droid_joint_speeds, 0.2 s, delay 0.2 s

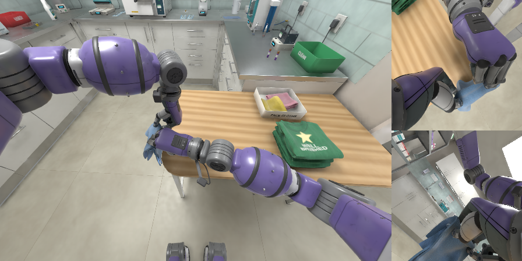R joints 55 31 -65 118 43 -12 -18, 396 138 941, 41 67 -61, 0 67 74, 0, tips 14 39 123, 16 58 124, 7 44 63, -11 43 56. L joints 117 28 -101 95 86 -89 -23, 475 137 940, 0 74 -67, 0 67 74, 0, tips 16 -37 124, 16 -56 124, 7 -45 63, -10 -44 56. Torso joints 435. Base. Head 0 52. Camera 160 0 1311, 62 0 -78, 0 -100 0

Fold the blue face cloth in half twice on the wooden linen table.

[0.09, -0.19, -0.04, -0.20, 0.00, 0.00, -0.01, 1.00, 0.000, 0.000, 0.000, 0.000, 0.000, 0.000, 0.000, 0.000, 0.000, 0.000, 0.000, 0.000, -0.02, 0.09, 0.00, -0.09, -0.03, 0.03, -0.18, 1.00, 0.000, 0.000, 0.000, 0.000, 0.000, 0.000, 0.000, 0.000, 0.000, 0.000, 0.000, 0.000, 0.000, 0.000, 0.000, 0.00, 0.00, 0.00]
